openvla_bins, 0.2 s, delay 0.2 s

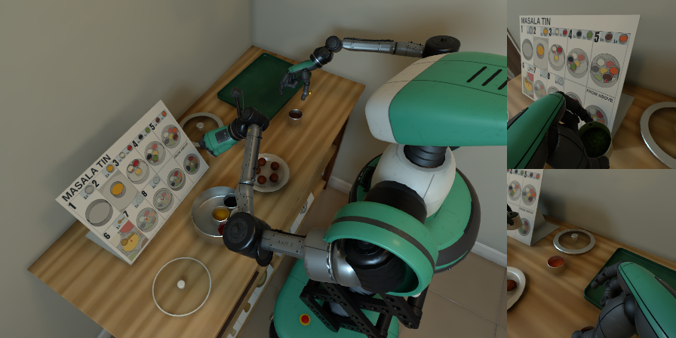R 144 -276 1252, -16 90 41, -94 -26 20, 45, tips 15 6 124, 15 88 126, 6 44 74, -10 40 66, -22 40 59. L -131 -82 1108, -18 19 96, 92 -31 23, 33, tips 15 -13 124, 14 -77 125, 6 -44 65, -9 -40 58, -21 -40 53. Base. Camera 999, 0 -59 -81

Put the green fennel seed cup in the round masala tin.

135 138 145 133 144 145 121 128 128 128 128 128 128 128 128 128 128 128 128 128 128 128 131 159 112 128 120 116 48 128 128 128 128 128 128 128 127 127 127 127 127 128 128 128 128 128 128
